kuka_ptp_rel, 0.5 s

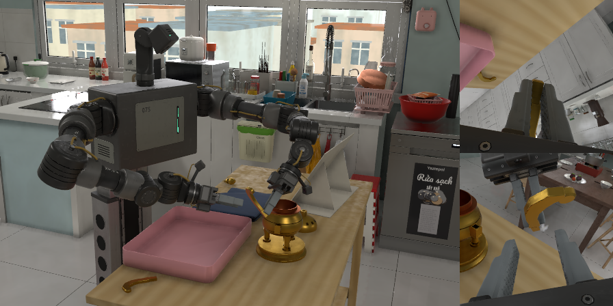R joints 87 44 -117 122 15 -26 -128, 562 -68 265, 60 75 -26, 77 -47 43, 40. L joints 85 20 -82 73 -59 21 18, 618 7 236, -3 -71 -71, 77 -47 44, 11. Torso joints 771. Base. Camera 1530 -1134 842, -66 70 -28, 73 69 2

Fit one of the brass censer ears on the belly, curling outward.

R: PTP_REL {A1 -1.52, A2 -3.48, A3 0.96, A4 -3.58, A5 0.64, A6 0.31, A7 -0.30}
L: PTP_REL {A1 -0.13, A2 0.11, A3 0.15, A4 0.00, A5 0.04, A6 0.21, A7 0.07}
L: GRIP(0.0)
